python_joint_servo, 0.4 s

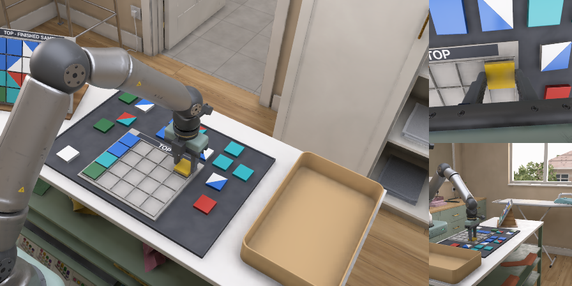R joints 0 36 -14 98 11 47 -19, 569 -98 904, 0 0 -100, 0 -100 0, 45. Torso joints 508. Base. Camera -135 -557 1818, 63 33 -70, 53 -85 7
arm.servo_j([-0.003, 0.628, -0.251, 1.717, 0.200, 0.819, -0.336])
arm.gripper.move(0.045)
torso.move(0.508)
base.move(0.000, 0.000, 0.000)

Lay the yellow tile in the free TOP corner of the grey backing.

arm.servo_j([-0.001, 0.642, -0.246, 1.723, 0.205, 0.797, -0.339])
arm.gripper.move(0.039)
